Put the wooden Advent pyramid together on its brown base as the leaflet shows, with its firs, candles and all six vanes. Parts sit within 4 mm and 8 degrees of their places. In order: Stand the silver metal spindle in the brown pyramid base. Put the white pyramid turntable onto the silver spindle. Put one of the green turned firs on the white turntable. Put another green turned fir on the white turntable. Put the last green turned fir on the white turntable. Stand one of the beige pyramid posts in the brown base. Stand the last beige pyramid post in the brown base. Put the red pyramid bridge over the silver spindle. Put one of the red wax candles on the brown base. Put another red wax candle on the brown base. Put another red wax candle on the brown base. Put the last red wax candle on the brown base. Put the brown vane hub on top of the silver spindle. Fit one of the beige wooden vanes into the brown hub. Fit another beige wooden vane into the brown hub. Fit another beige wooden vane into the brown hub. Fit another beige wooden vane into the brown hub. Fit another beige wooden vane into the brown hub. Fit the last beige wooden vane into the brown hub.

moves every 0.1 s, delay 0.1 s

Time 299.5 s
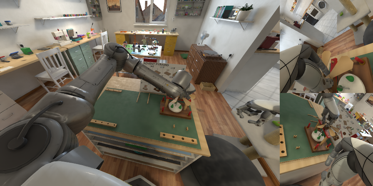C541 R627600312500600500450500586006t517535623i518567624m507547580r489544571e646533206 L573612367494596529406504467003t516463635i517437637m507452570r489455562e467539357

Lt500501500i500499500
Lt500502500i500498500
Lt499505499i499493499m500500502r500501502
Lm500501506r500501505
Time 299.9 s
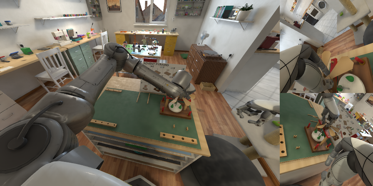C541 R627600312500600500450500586006t517535623i518567624m507547580r489544571e646533206 L573612367494596529406504467005t516465635i517436636m507452570r489455562e467539357

Lt500502500r500501506
Li500499500m499499504r500501506
L499493498m499500502r500501504
L499486495i500501500m500500502
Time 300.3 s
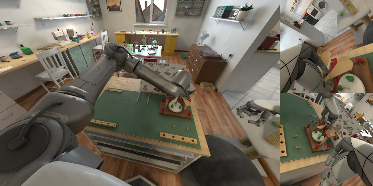C541 R627600312500600500450500586006t517535623i518567624m507547580r489544571e646533206 L573612367494596529406504467011t515468634i517430636m507452576r489456569e467539357

L491475489m500500502r500500501
L479467484m500500502r500500501
L466466481500500501500m500500502
L456472481m500500502e464475499
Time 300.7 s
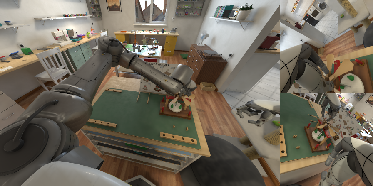C541 R627600312500600500450500586006t517535623i518567624m507547580r489544571e646533206 L565600361494596529406504467010t515468635i517431636m507453579r489457571e459531357

L449479481t500504500i500496500e460478497
L447484482499500502500t499507500i500493500
L446489483t499510500i500490500
L446491483499500503500t498511500i499489500
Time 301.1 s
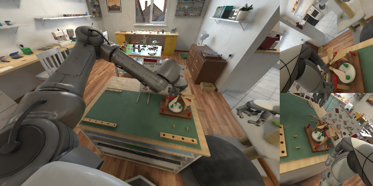C541 R627601312500600500450500586006t517535623i518567624m507547580r489544571e646533206 L547593354494595529406503467017t515473635i517426636m507453580r489457571e445524356

L446494483t498511500i499489500
L450496483t498511500i499489500e458487487
L469499485499500501500t498511500i500489500e484459482
L485500490t499507499e510430474
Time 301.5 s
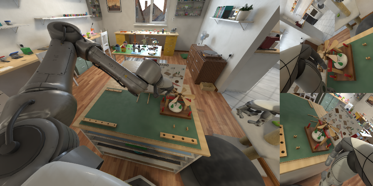C541 R628601312500600500450500586006t517535623i518567624m507547580r489544571e646533206 L526591347492595529405502468038t512486635i516412636m507453580r489457571e426521352

L488498497499499502500e518425468
L487497500e512448474
L489498499e508470483
L492500499e506485492
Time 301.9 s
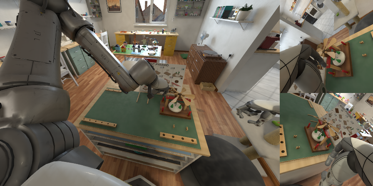C541 R627601313500600500450500586006t517535623i518567624m507547580r489544571e646534206 L521591347491596528406501467046t512491634i516406636m507453580r489457571e428495342

hold
hold
L499499499
L499499499t500498500
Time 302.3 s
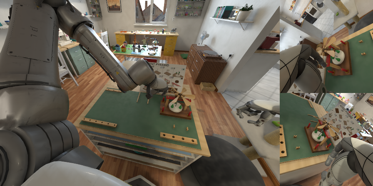C541 R628601312500600500450500586006t517535623i518567624m507547580r489544571e646533206 L521591346491596528406500467046t512492634i516406636m507453580r489457571e430491339

L500500504498499499500t501494501i500503500e497507504
L502501512495498497500t501491501i500507500e490516508
L503504522490496492500t502490500i500510500e482524510
L503508528484493487500t500498500i500506500e476529510
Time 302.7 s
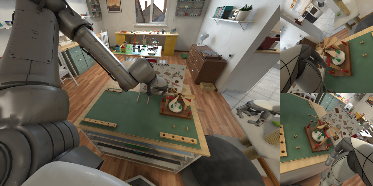C541 R627601313500600500450500586006t517535623i518567624m507547580r489544571e646533206 L522592350493597522406501465037t513485635i516411636m507453580r489457571e427494341

L502511532480490483500t500499499i501504499m500500499r500500499e474535510
L501514533479489482500t499504500i500501500m500501500r500499500
L500516532479489481500t500499500i500503500r500500501
L501518531478489481500t501497500r500500501
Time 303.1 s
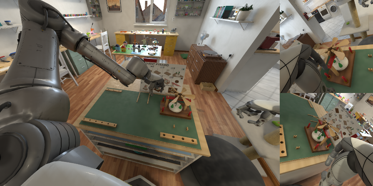C541 R628601312500600500450500586006t517535623i518567624m507547580r489544571e646533206 L525597362514599494414509450033t513484634i516417635m507453580r489456571e418507344

L501519530478489481500
L501521529478489481500t500496499i500505499m500499499r500500499
L501522528478489481500t500501500i500501500m500499500
L503523527477489480500t500499500i500501500
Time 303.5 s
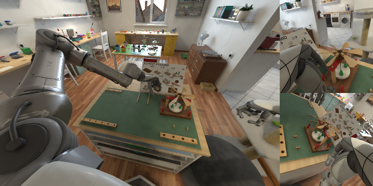C541 R628601312500600500450500586006t517535623i518567624m507547580r489544571e646533206 L527605373541585467426511434026t514479634i516421635m507453580r489456571e411526349

L505524525478489480500i500498500
L507526523478488481500i500499500
L514527518479489483500
L522528511481490484500
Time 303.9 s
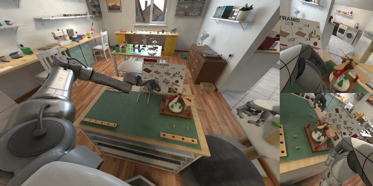C541 R628601312500600500450500586006t517535623i518567624m507547580r489544571e646533205 L531614383567557452439504421027t514479634i516419635m507453580r489457571e409550351

L527524499488493489500
L528519488
L523511485
L515507488
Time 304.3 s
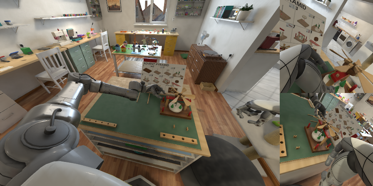C542 R627601312500600500450500586006t517535623i518567624m507547580r489544571e646533205 L543623382576541450445499416027t514479634i516419635m507453580r489457571e415572351

L508504493
L504502496
hold
L500499499
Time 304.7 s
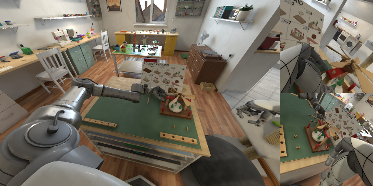C541 R627601312500600500450500586006t517535623i518567624m507547580r489544571e646533206 L546625380576541450446500416027t514479634i516419635m507453580r489457571e416579349

hold
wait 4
L500499498
hold
hold
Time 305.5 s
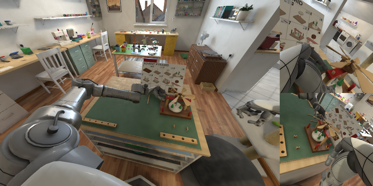C541 R627601312500600500450500586006t517535623i518567624m507547580r489544571e646533206 L546625379577541450446500416027t514479634i516419635m507453580r489457571e416580349

hold
L499499498
L499499497
L499499496
hold
L499499497
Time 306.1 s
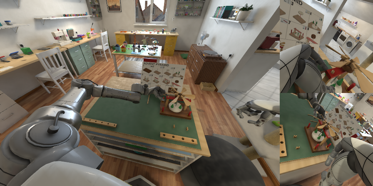C541 R627601312500600500450500586006t517535623i518567624m507547580r489544571e646533206 L546625379576541450446500416027t514479634i516419635m507453580r489457571e416580349

hold
hold
hold
L499499501
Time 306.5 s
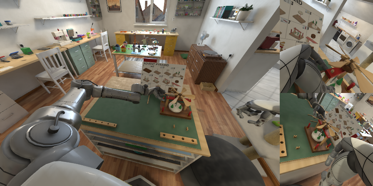C541 R627601312500600500450500586006t517535623i518567624m507547580r489544571e646533206 L546625378576541450446500416027t514479634i516419635m507453580r489457571e416581349

L499498503
L493497506
L485496510
L475492515
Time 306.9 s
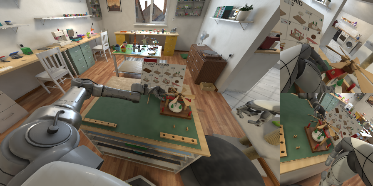C541 R627601312500600500450500586006t517535623i518567624m507547580r489544571e646533206 L545625380576541450446500416027t514479634i516419635m507453580r489457571e416579349

L469488518t500502500i500498500
L467480519t499506500i500494500e490463503
L470473518t499509500i500491500
L472471516t498511500i500489500
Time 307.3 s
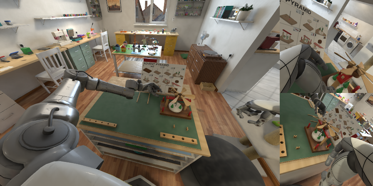C541 R627601312500600500450500586006t517535623i518567624m507547580r489544571e646533205 L533620388577541451446500416030t513481634i516417635m507453580r489457571e411565351

L474472515i500493500
L480479511
L488487507
L494494502
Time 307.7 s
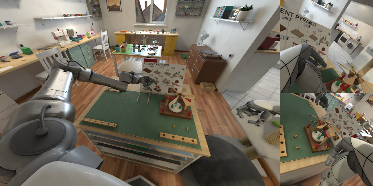C541 R628601312500600500450500586006t517535623i518567624m507547580r489544571e646533206 L523609394577541451446500416046t512492634i516407635m507453580r489457571e407552350

hold
hold
L500499499
hold
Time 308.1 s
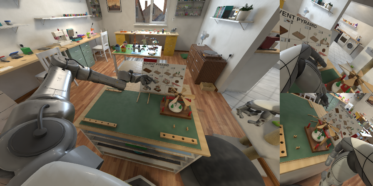C541 R627601312500600500450500586006t517535623i518567624m507547580r489544571e646533206 L522607395577541450446500416046t512492634i516407635m507453580r489457571e407550350

hold
hold
hold
hold
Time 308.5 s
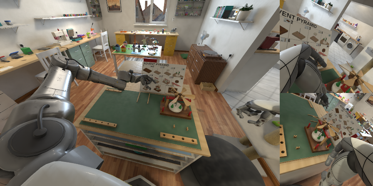C541 R627601312500600500450500586006t517535623i518567624m507547580r489544571e646533205 L522607395577541450446500416046t512492634i516407635m507453580r489457571e407550350

hold
hold
hold
hold
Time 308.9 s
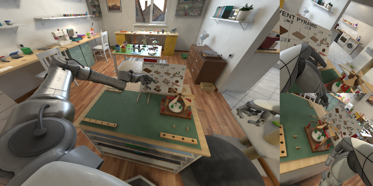C541 R627601312500600500450500586006t517535623i518567624m507547580r489544571e646533205 L522607395577541450446500416046t512492634i516407635m507453580r489457571e407550350

done
